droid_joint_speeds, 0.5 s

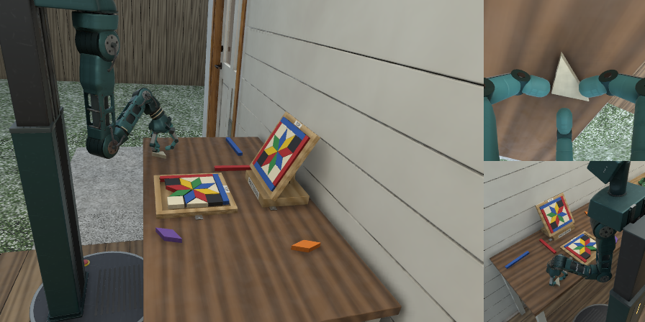R joints -51 -9 135 -33 -100 -137, 284 159 848, 0 0 -100, -100 10 0, 35, tips 0 -26 137, 22 13 136, -22 13 136. Torso joints 662. Base. Camera 170 -1185 1431, 31 85 -42, 95 -30 9

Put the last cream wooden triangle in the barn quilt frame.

[-0.01, -0.06, -0.10, 0.01, 0.13, 0.08, 0.79, 0.000, 0.005, 0.000, -0.003, -0.002, 0.000, 0.003, -0.002, 0.000, 0.000, 0.000, 0.000, 0.000]
